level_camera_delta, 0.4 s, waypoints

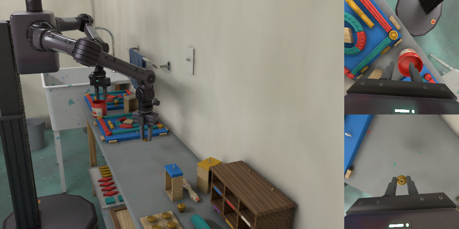R -115 642 1455, 0 100 0, 89 0 -46, 27. L -403 599 1919, 0 100 0, -91 0 41, 40. Base. Camera 719, 0 34 94, 100 0 0

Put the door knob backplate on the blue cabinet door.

R458491636499453501474 L501500500500500500500
